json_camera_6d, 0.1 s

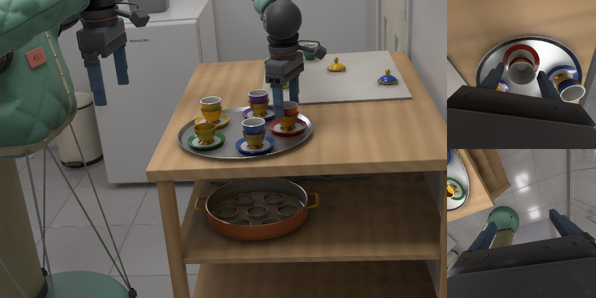R -209 -114 1192, 9 91 40, -20 41 -89, 110. L 151 -102 1520, 9 91 40, -51 39 -77, 70. Base. Camera 594, -9 -91 -40
{"right": {"position": [-0.209, -0.114, 1.192], "rotation": [0.977, -0.004, -0.215, -0.195, 0.406, -0.893], "gripper": 0.110}, "left": {"position": [0.151, -0.102, 1.520], "rotation": [0.853, 0.134, -0.504, -0.513, 0.388, -0.766], "gripper": 0.070}, "base": [0.000, 0.000, 0.000]}

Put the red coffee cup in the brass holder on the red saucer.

{"right": {"position": [-0.209, -0.114, 1.192], "rotation": [0.976, -0.005, -0.216, -0.195, 0.406, -0.893], "gripper": 0.110}, "left": {"position": [0.151, -0.102, 1.520], "rotation": [0.854, 0.134, -0.503, -0.513, 0.388, -0.766], "gripper": 0.070}, "base": [0.000, 0.000, 0.000]}
